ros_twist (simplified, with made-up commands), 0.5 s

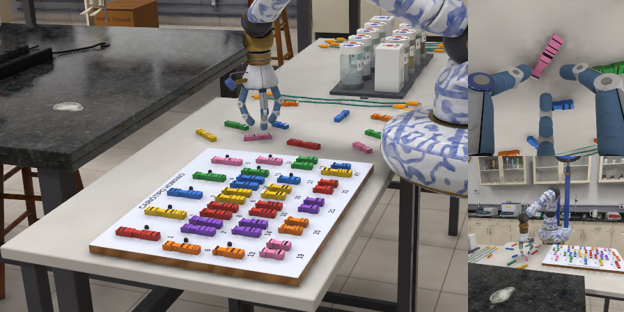R 561 -83 895, 0 -1 -100, 49 -87 1, 41, tips 0 -29 146, 24 14 146, -25 14 146. Base. Camera -128 1631 1506, 38 -85 -35, -92 -39 -5

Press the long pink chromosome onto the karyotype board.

twist: {linear: {x: -0.003, y: 0.003, z: -0.055}, angular: {x: 0.00, y: 0.00, z: -0.02}}
gripper: {position: 0.019}
thumb: {thumb_x: 0.000, thumb_y: 0.026, thumb_z: 0.000}
index: {index_x: -0.022, index_y: -0.013, index_z: 0.001}
middle: {middle_x: 0.021, middle_y: -0.012, middle_z: 0.000}
cmd_vel: {linear: {x: 0.000, y: 0.000}, angular: {z: 0.000}}
